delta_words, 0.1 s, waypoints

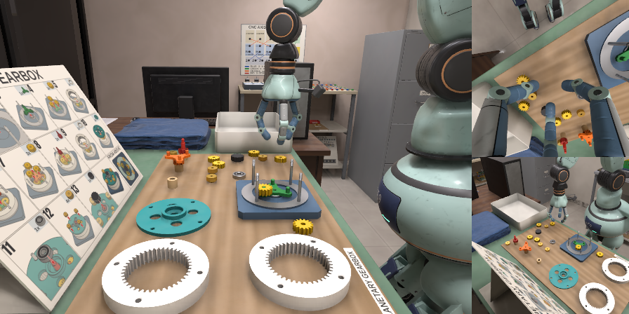R 108 189 746, 0 100 -1, -85 -1 -53, 42, tips 0 -29 146, 25 15 146, -25 15 146. Base. Camera 288, 0 31 95, 100 -1 0

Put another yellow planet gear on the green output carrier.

R right 7 down 10 away 27 tipaway 1 ccw 1 open 1t500500500i500500500m500500500 B500500500
